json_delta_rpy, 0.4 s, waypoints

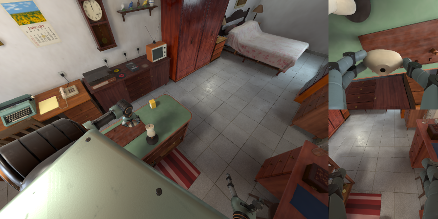R 328 -298 279, 85 -18 -50, -23 -97 -3, 126, tips 0 -75 146, 12 74 147, -12 74 147. L 366 448 224, 8 11 -99, -83 56 0, 59, tips 0 40 145, 12 -36 147, -12 -36 146. Base. Head 30 52. Camera 116 14 941, 53 32 -78, 50 -87 -1

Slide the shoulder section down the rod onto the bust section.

{"right": {"position": {"x": 0.4, "y": -0.1, "z": -0.1}}, "left": {"position": {"x": 42.1, "y": -105.9, "z": 78.1}, "rotation": {"roll": 0.3, "pitch": -0.5, "yaw": -18.4}, "grip": 0.35, "thumb": {"thumb_x": 0.0, "thumb_y": -17.5, "thumb_z": -2.8}, "index": {"index_x": 0.0, "index_y": 14.5, "index_z": -2.8}, "middle": {"middle_x": 0.0, "middle_y": 13.7, "middle_z": -2.0}}, "base": {"forward": -0.2, "left": 0.0, "turn_left": 0.0}}
